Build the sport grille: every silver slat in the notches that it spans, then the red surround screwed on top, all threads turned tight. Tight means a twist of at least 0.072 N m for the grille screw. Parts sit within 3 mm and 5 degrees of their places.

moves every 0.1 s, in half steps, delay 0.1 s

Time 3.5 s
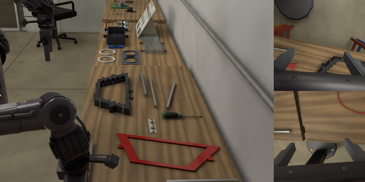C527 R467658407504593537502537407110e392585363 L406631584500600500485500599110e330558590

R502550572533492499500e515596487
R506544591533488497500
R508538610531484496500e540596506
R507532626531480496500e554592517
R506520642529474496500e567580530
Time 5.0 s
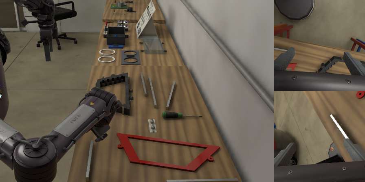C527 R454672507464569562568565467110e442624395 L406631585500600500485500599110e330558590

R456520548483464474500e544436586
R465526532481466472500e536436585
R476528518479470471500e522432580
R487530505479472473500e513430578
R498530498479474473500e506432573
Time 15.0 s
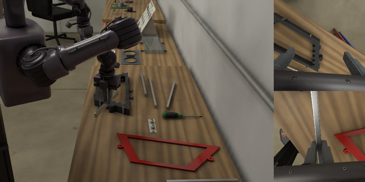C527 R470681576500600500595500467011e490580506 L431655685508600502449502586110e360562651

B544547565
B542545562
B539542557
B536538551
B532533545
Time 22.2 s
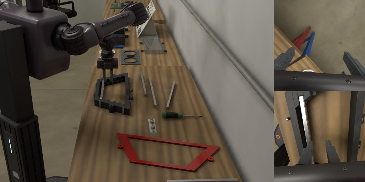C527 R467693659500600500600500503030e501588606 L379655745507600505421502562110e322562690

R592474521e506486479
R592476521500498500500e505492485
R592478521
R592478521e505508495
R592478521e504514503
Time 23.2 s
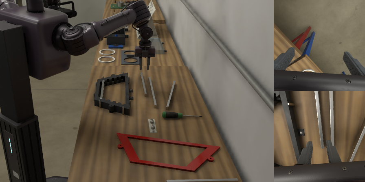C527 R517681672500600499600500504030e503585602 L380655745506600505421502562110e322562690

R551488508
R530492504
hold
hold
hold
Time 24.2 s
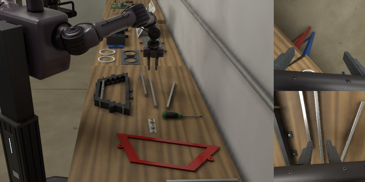C527 R526684672500600500600500504030e502589605 L379655745507600505421502562110e322562690

R502572462e520548480
R503572464
R501566474500498500500
R499560484e509546498
R498544491
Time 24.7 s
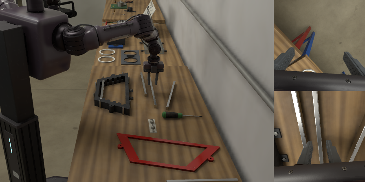C527 R527703664500600499600500505030e507600600 L380655745506600505421502562110e322562690

R499528494
R498512498
hold
hold
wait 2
R500506498
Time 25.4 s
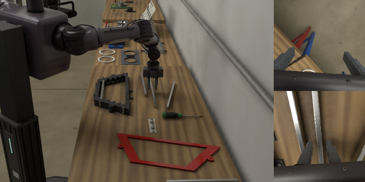C527 R527709664500600499600500505030e508605600 L379655745506600505421502562110e322562690

R500514498502500500500
R501516496
R501512496
hold
hold
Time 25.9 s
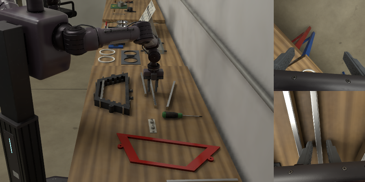C527 R527712664500600500600500505030e507607600 L380655745506600505421502562110e322562690

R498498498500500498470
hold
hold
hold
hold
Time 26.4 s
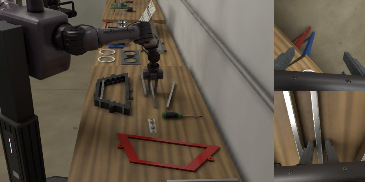C527 R527712664501600500600499505018e507607600 L379655745506600505421502562110e322562690

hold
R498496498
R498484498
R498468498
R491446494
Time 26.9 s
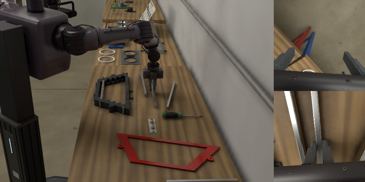C527 R527710664501600500600499505012e508606599 L380655745506600505421502562110e322562690

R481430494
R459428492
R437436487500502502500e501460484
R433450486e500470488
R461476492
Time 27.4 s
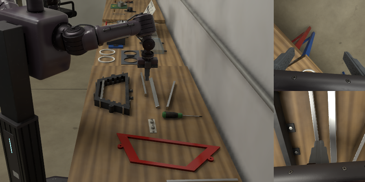C527 R517693662500600501600500504000e509597593 L379655745506600505421502562110e322562690

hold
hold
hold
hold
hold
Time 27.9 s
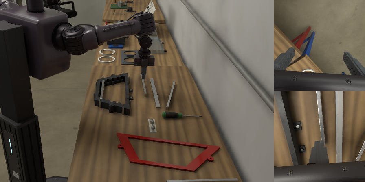C527 R514691662500600500600500504000e509595592 L380655745506600505421502562110e322562690

R510498510500500500538
R525500526
R539502541500498500500
R547502550
R549500551
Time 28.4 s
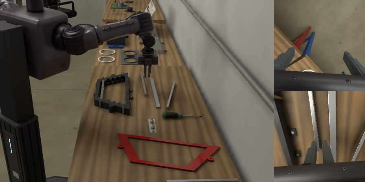C527 R520692669500600500600500505019e507596598 L380655745506600505421502562110e322562690

R542500543
R531500529
R519500516
R509498506
R502498498
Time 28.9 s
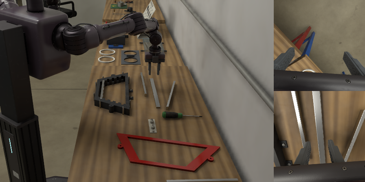C527 R529692679500600500600500505038e500600612 L379655745506600505421502562110e322562690

hold
hold
hold
R498516487 L506500491500508498500
R499534475500498500500 L511502486501516496500
R501554465 L517504479502524492500
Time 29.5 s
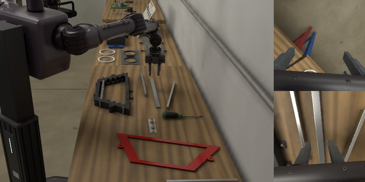C527 R529695677500600500600500505038e500601612 L380656744508600504424503565110e322562690

R504564460 L520504473502532490500
R501568467e507530493 L522504470504534491500
R500560480 L522506470504534491500
R498546489 L522508472504536491500
R499530496500500498462 L520508473506536491500
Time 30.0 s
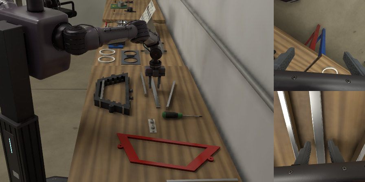C527 R530712670500600500600500506038e503608608 L386657737517598503448506585110e317564689

R498512498 L522506472506534489500
R499502496 L522504470506534489500
L520504469508534489500
L522506472508534489500
L524506472508534489500
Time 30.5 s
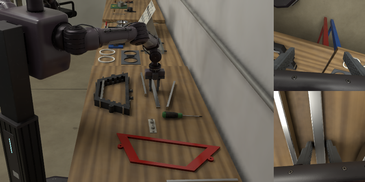C527 R530714670501600500600499506025e503611608 L392660730528596502479504598110e313566688

L522506472510534490500
L522506472511534488500
L522504472511532488500
L520504471513532488500
R498496498 L522506470513532488460
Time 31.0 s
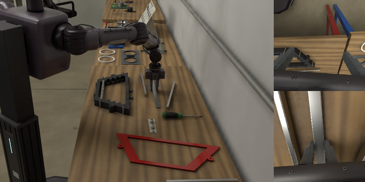C527 R530714670501600500600499506022e503611608 L399662723538592501512494599110e309569688

R498482498 L522506470515532489460
R498464498 L520506471515532489460e502502502
R495440497500500502500 L520504471515532489500e504500503
R486420499499500506500 L520504471515532489500e503506505
R464412507500502512500 L520504471517530489460
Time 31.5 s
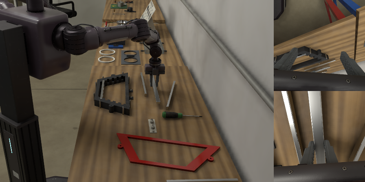C527 R529705671500600500600500506022e504606606 L405664716548588499540479589089e307571688

R442416515500504518500 L522504472517530489460
R420432524501504523500 L522506472517530487462
R404454529501504523500 L522506472519530488500
R396472532500504522500e485492523 L520506471519528488500
R394484531500502522500e482490527 L520506471519528488500
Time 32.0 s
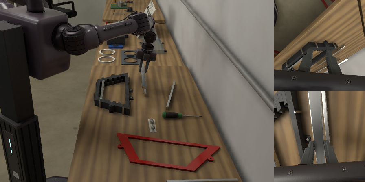C527 R510687677482598501598518502022e504598606 L412666709557582498560460569030e306574689

R393490533501502523500e480500531 L520506471521528488500
R393490533501504523500 L522504474521528488500
R394490531500504522500 L524504474521528488500
R393490533499502524500 L524506472523528488500
R395492534501502523500 L522506472523526488500
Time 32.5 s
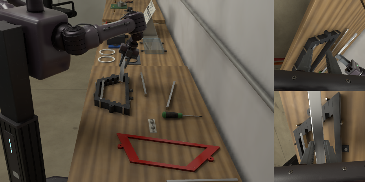C527 R480684687462592502592539500022e500599612 L418668702566575497569441541030e307576691

R394490531501504523500 L522506474523526486500
R394490531500504522500e477522534 L524506474523526486500
R396490532500502522500e470520537 L524508474523524486500
R402490531500502522500 L522510480523522488500
R411490527500502520500 L523512488520520490500
